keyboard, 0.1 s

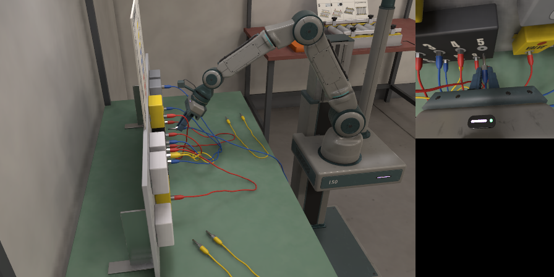R -118 677 1206, -57 82 -9, -14 1 99, 13. Base. Camera 821, -1 52 85, 100 2 0

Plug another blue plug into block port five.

> r1 x13
